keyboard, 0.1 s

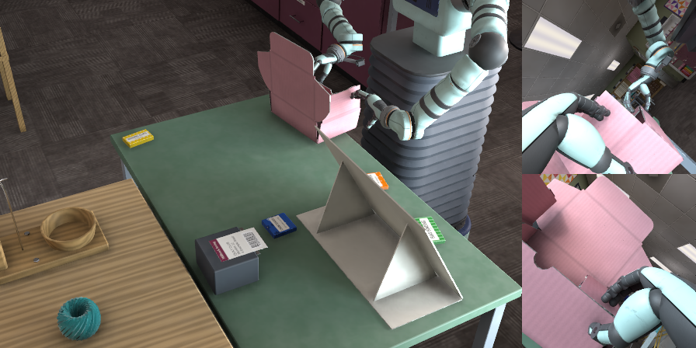R 167 1030 1903, -43 78 -45, -66 -61 -44, 32, tips 13 19 104, 18 61 105, 4 66 105. L 297 1003 1675, -42 70 58, 41 71 -57, 81, tips 13 8 104, 18 -86 105, 4 -90 105. Base. Camera 1901, 0 59 81, 100 0 0

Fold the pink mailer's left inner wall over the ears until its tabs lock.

R> x15 L> a7 w8 k1 l1 middle 0 2 0
